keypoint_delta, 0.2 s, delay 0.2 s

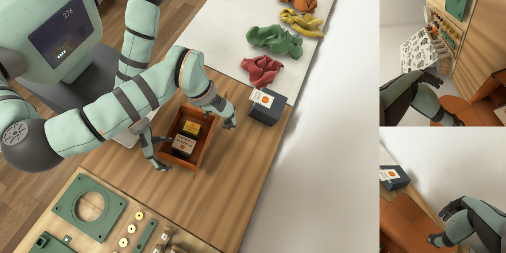R 102 495 228, 0 100 0, 93 0 -37, 40, tips 13 13 105, 18 65 105, 3 65 105. L -32 626 166, 79 62 -5, 7 -1 100, 80, tips 13 7 104, 17 -86 105, 3 -85 105. Base. Camera 780, 5 92 38, 100 -6 0

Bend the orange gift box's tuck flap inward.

R500500501496499502505499498t500499499m500500500 L497504486505493504507490495t500500500i500500500m500500500 B500500500
